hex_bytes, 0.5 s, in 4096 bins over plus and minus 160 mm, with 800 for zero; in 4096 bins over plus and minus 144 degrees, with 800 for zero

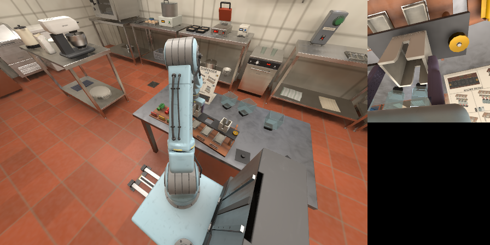R 65 574 638, 2 100 3, -78 0 63, 68. Base. Camera 778, 0 76 65, 100 0 0

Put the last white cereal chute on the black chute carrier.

7EE7636488007FF81E000800800800
